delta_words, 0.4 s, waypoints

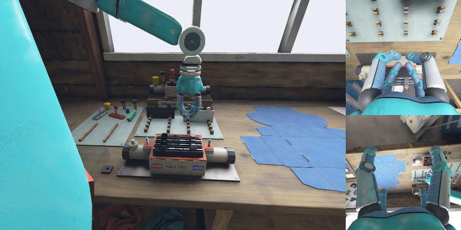R 253 -155 140, 0 100 0, -61 0 79, 126, tips 0 -73 123, 72 0 123, 0 72 123, -72 0 123. L 51 217 423, 0 100 -1, 75 1 66, 17, tips 0 16 122, 15 0 122, 0 -15 122, -15 0 122. Base. Head 53 28. Camera 326, 0 47 88, 100 0 0

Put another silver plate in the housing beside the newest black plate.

R right 0 tipaway 0m500500500 L right 100 down 8 away 116 ccw 1 open 2t500501501i501500502m500498501r498500501 B500500500
